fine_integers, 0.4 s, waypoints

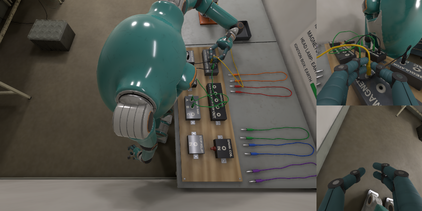R -128 -315 360, -67 8 -74, -38 82 43, 17, tips 0 -18 145, 12 16 146, -12 16 146. L 279 272 864, -41 -90 -15, -90 42 -4, 4, tips 0 11 145, 12 -9 146, -12 -12 147. Base. Camera 161 -339 1580, -14 34 -93, 96 26 -5
-12833,-31497,35980,6936,-23387,-3663,1664,0,-1757,14539,1151,1617,14650,-1152,1617,14649,27918,27176,86367,9401,-15311,8591,399,0,1066,14456,1152,-925,14613,-1151,-1162,14665,0,0,0

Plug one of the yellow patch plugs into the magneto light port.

-12812,-31499,35981,6934,-23384,-3658,1674,0,-1749,14542,1152,1605,14704,-1152,1605,14704,27701,27173,84791,9455,-15306,8544,0,0,-2275,12220,1152,1676,13126,-1152,1793,13145,-12,15,0
